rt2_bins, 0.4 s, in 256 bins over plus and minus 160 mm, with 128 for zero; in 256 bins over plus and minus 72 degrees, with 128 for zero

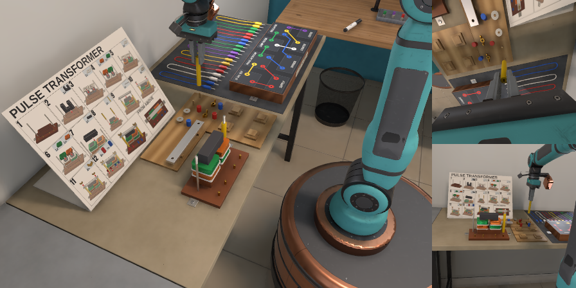R 561 -309 151, 0 0 -100, 87 -49 0, 13. Camera 575 638 726, -5 -71 -70, -100 8 0

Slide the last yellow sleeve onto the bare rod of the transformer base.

0 131 189 156 128 128 128 255
